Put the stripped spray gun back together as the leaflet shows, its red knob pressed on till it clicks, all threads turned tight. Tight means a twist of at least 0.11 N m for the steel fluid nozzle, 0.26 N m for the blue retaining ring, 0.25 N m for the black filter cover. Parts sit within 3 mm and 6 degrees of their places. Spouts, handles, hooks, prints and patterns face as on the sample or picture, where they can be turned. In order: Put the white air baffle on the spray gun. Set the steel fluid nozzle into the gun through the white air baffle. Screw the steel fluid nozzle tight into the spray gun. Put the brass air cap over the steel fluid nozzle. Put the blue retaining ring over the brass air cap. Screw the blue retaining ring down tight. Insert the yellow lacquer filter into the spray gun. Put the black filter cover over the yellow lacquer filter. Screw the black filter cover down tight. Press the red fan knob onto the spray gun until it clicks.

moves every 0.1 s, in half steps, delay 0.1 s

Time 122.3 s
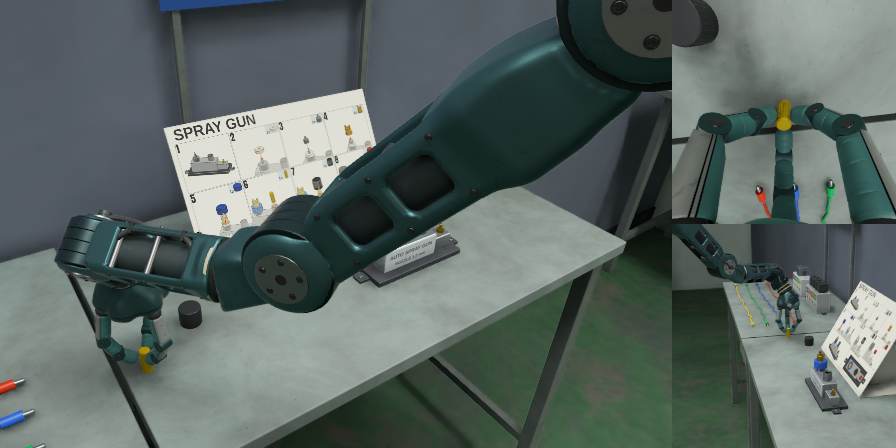C533 R438654397500600500496500400015t500483652i514508652m487508652e498580358

Rt500502500i498499500m504497500
Rt500502499i496498498m504498498
Rt500505497i492495495m508496495
R500500500t500508496i489493493m511494493
R500486500t500508496
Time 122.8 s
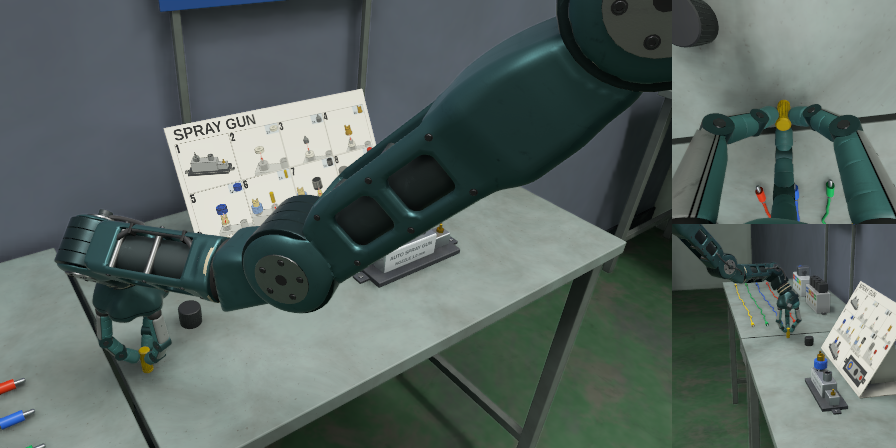C533 R438654397500600500496500400011t500485652i512507652m489507652e498580358

R502470502500500502500
R510448508504500507500
R526434517507502513500
R542430526512504520500
R555440535518504525500
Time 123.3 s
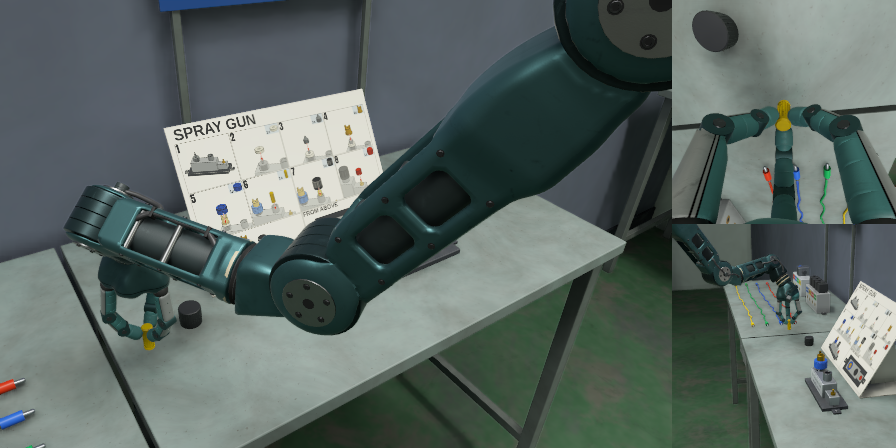C533 R441643399493600503495503400011t500485652i512507652m489506652e504585356

R559452538520506528500
R562458542520508528500
R569462547522508526500
R577462553523510520500
R582464558517514511500
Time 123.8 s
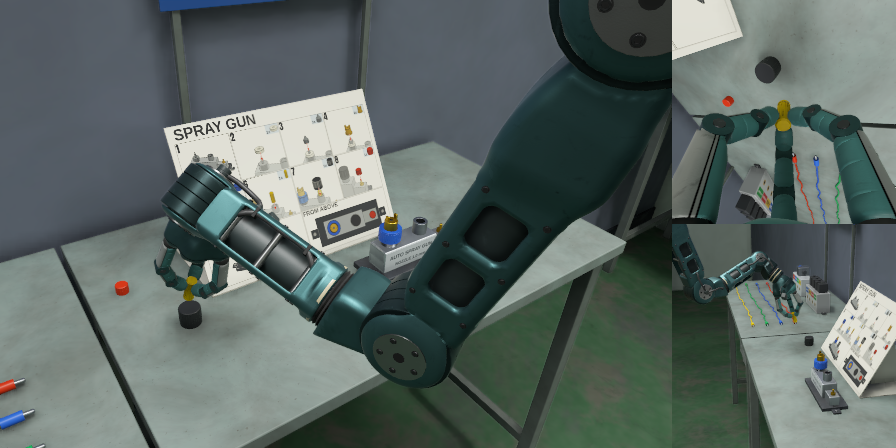C533 R457630411470593522487519403011t500485652i512507652m489506652e526596351

R583466562509516504500
R585472564506516499500
R585474564503516495500
R585476564503518493500
R585476564503518495500
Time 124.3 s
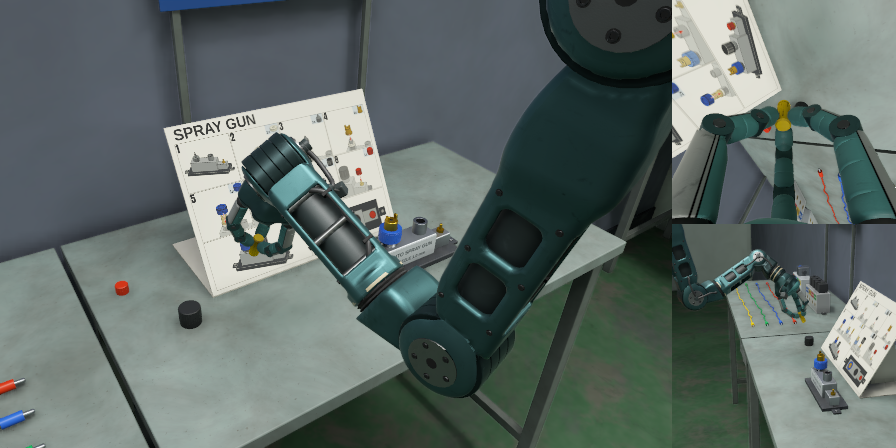C533 R480622427473590533473526407011t500485652i512507652m489506652e536599351

R587480563503518495500
R587480563503518495500
R587484563503518495500
R588486565505518495500
R588490565503518495500
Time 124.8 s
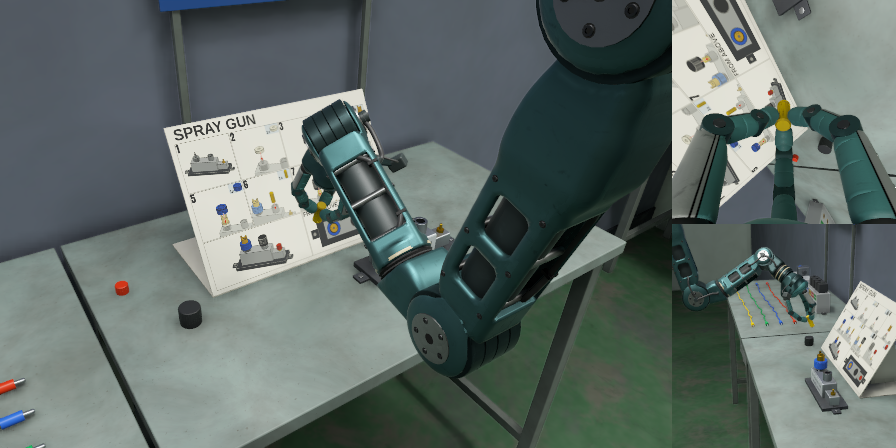C533 R503617444482590539459529413011t500485652i512507652m489506652e539598356

R588492565503518495500
R588494565497516495500
R588498565488514492500
R579502563479512490500
R572506558471510490500
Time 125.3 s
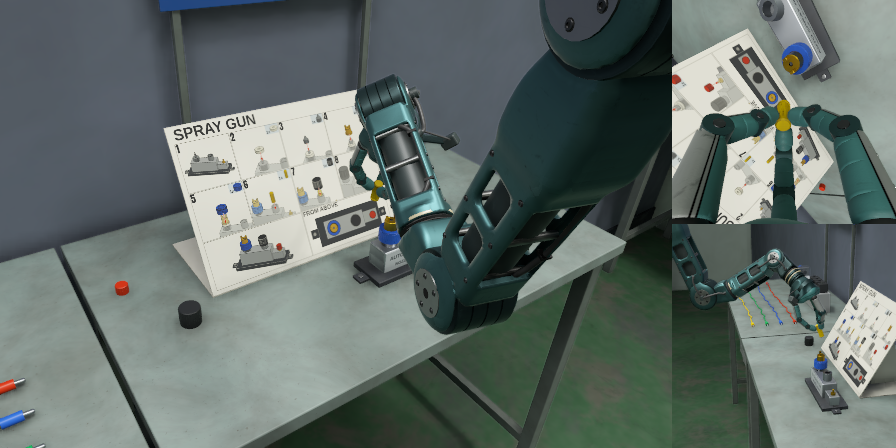C533 R526616462492593536449527419011t500485652i512507652m489506652e541595368

R565510554467508491500i491494494m509494494
R561516548466506493500
R557528545469504496500i491494495
R552538540473504498500
R536546527481502498500
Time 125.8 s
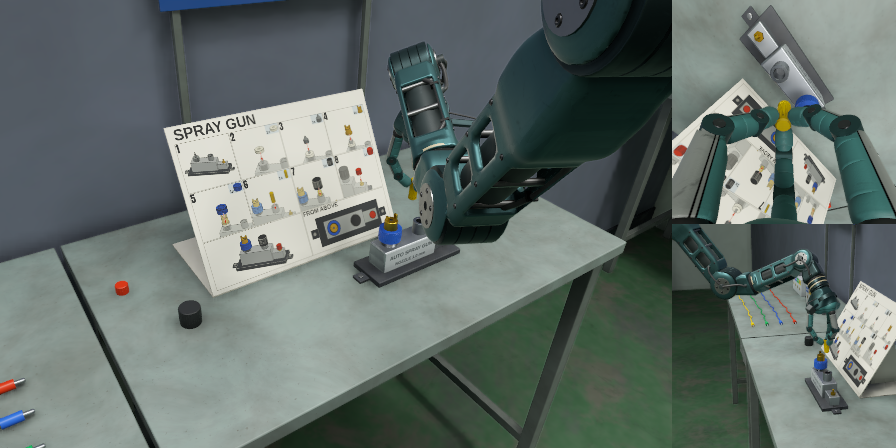C533 R543621474499600508445506417011t500485652i512507652m489506652e542584390

R522548516489500498500
R509542506496500499500
R502528502
R498512498
hold
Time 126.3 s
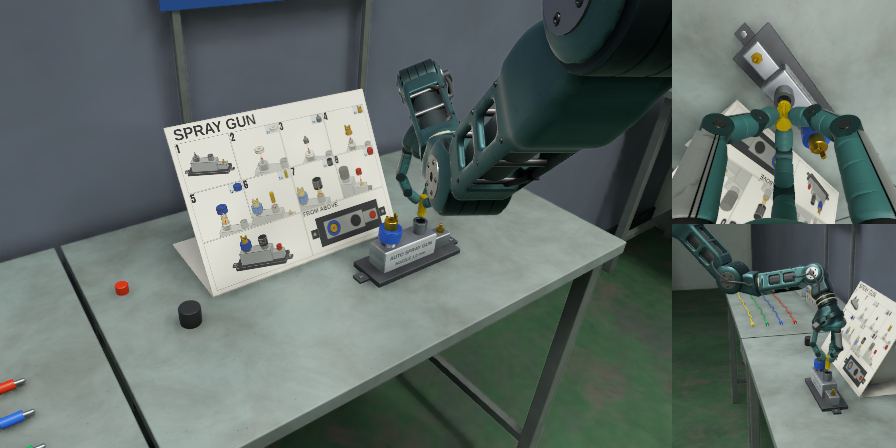C533 R547631477500600500445500417011t500485652i512507652m489506652e545578397

R500500500500500500500i491493495m509494495
Ri491493495m509494495
Ri491493495m509494495
Ri491493495m509494495
R500502500504500499500i491493495m509494495
R500508498506500499500i491493495m509494495
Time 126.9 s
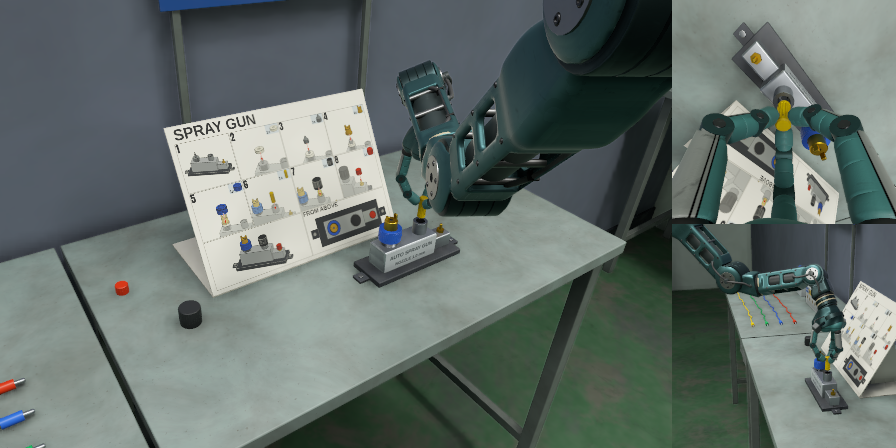C533 R547631477500600500445500417011t500485652i512507652m489506652e544578397

R500510498i491493495m509494495
R500512500i491493495m509494495
R500512500i491493495m509494495
R500510500i491493495m509494495
R500510500i491493495m509494495
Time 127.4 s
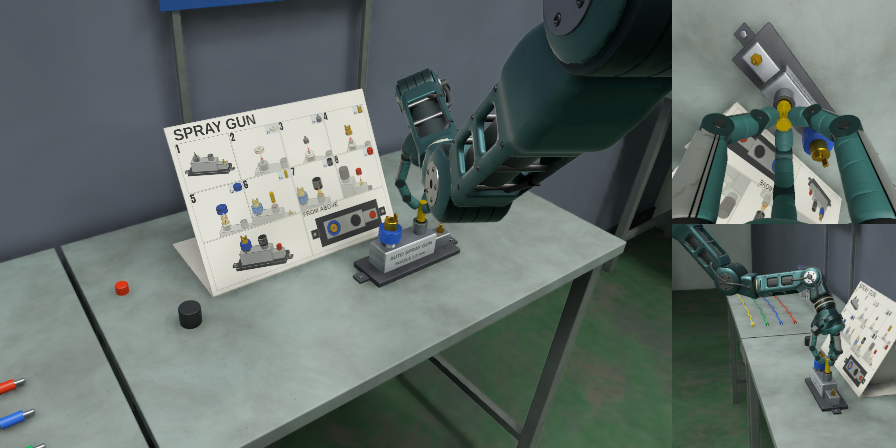C533 R547634477501600502445502417011t500485652i512507652m489506652e544580395

R500510500i491493495m509494495
R500510500i491493495m509494495
R500510500i491493495m509494495
R500510500i491493495m509494495
R500512500i491493495m509494495
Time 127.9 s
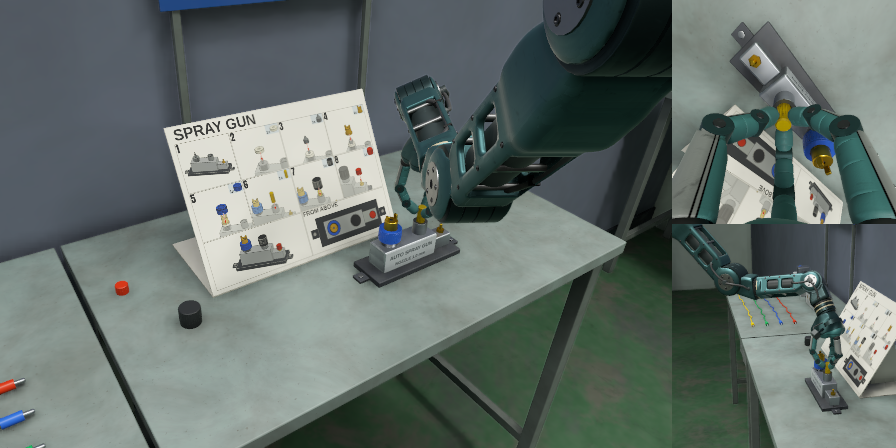C533 R547636477500600502445502417011t500485652i512507652m489506652e544580395

R500512498i491493495m509494495
R500510500i491493495m509494495
R500510500i491493495m509494495
R500508500i491493495m509494495
Ri491493495m509494495
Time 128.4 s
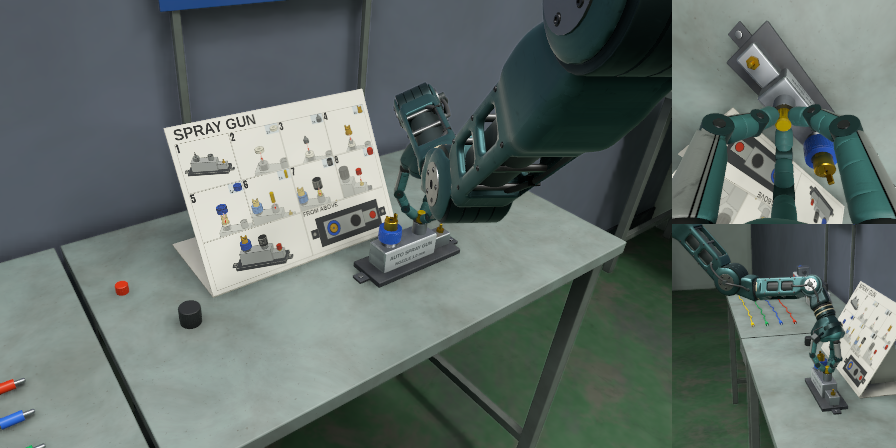C533 R547639477500600502445502417011t500485652i512507652m489506652e544580395

R500502500i491493495m509494495
Ri491493495m509494495
Ri491493495m509494495
Rt500506497i493495496m507495496
Rt500502499i498498499m502498499
R500500500t500499500i501500500m499500500
Rt500499500i501501500m499501500
Rt500498500i502501500m499501500
Rt500498500i502501500m498501500
Rt500494500i506503500m494503500
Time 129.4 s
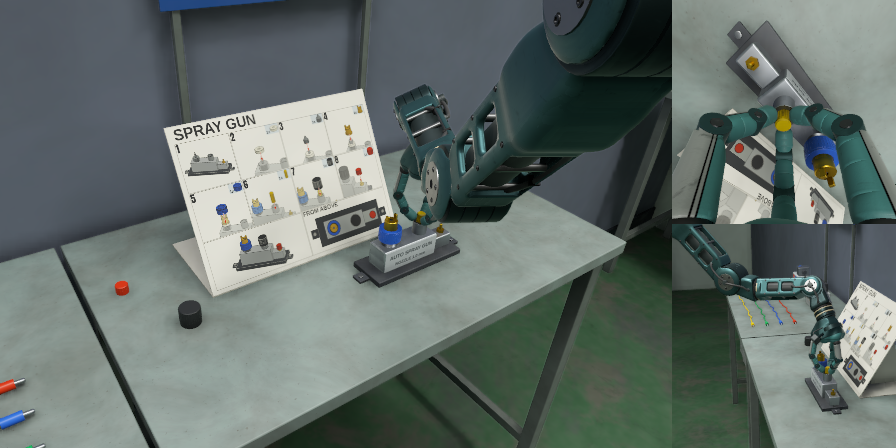C533 R547640477500600502445502417015t500483652i514508652m487508652e544580395

R500496500t500489500i512507500m489506500
R500492500t500485500i515509500m486508500
R500484500t500485500i514508500m485508500
R497472497502500500500
R484450491506498501500
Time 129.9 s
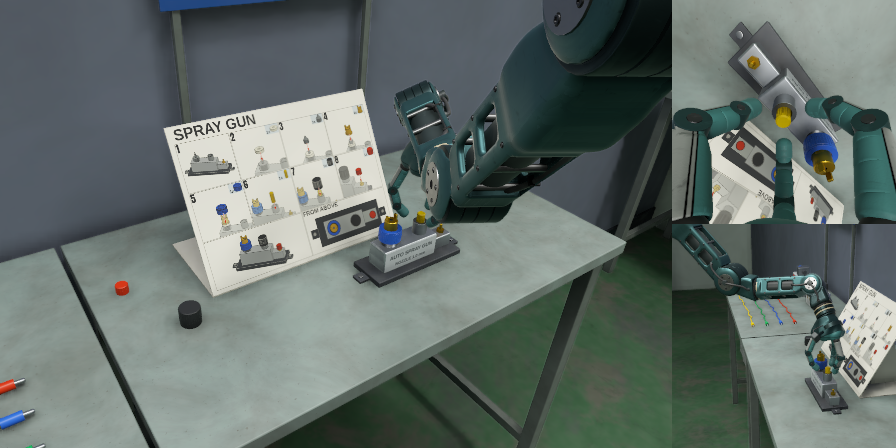C533 R547637477501600503445502417052t500465652i530517652m471517652e544580395

R468434482513496501500
R449442470521494502500
R434460461529490502500
R432476459531488504500
R434484459532486505500
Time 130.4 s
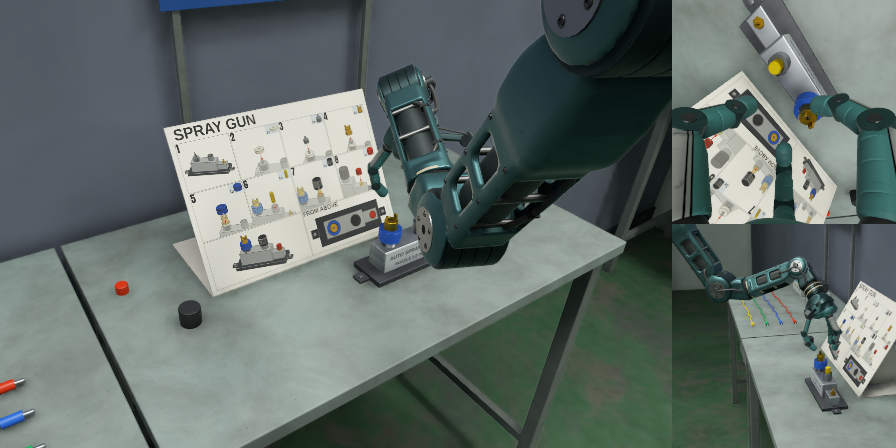C533 R536624471499598521450517415059t500462652i533519652m467519652e542588384

R430492460530484508500
R426498459528480506500
R417500454519476504500
R410502450513472501500
R405506449506468499500
